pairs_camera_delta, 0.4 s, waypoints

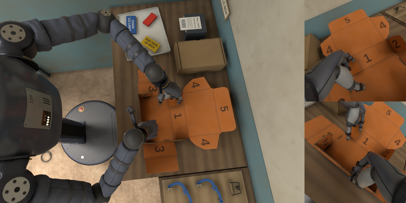R -40 112 837, -35 10 93, 91 -22 36, 0, tips 17 29 123, 21 42 122, 6 41 122, -10 43 56, -22 42 51. L 85 6 865, -14 56 82, -98 1 -18, 53, tips 15 0 125, 15 -93 125, 6 -43 75, -10 -40 66, -21 -40 60. Base. Camera 902, 0 -23 -97

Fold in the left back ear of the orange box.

R: position x=-2 y=+0 z=+6 rotation rx=-0.2 ry=-0.5 rz=+0.0 thumb thumb_x=+1 thumb_y=+28 thumb_z=-11 index index_x=-2 index_y=-7 index_z=-4 middle middle_x=-1 middle_y=-6 middle_z=-4 ring ring_x=+0 ring_y=+0 ring_z=+0 little little_x=+1 little_y=-1 little_z=+1 | L: position x=-7 y=-10 z=-45 rotation rx=-0.1 ry=-0.1 rz=+0.1 grip=+1 thumb thumb_x=+0 thumb_y=+0 thumb_z=+0 index index_x=+0 index_y=-1 index_z=+0 middle middle_x=+0 middle_y=+0 middle_z=+0 ring ring_x=+0 ring_y=+0 ring_z=+0 little little_x=+0 little_y=+0 little_z=+0 | base forward=+0 left=+0 turn_left=+0.0
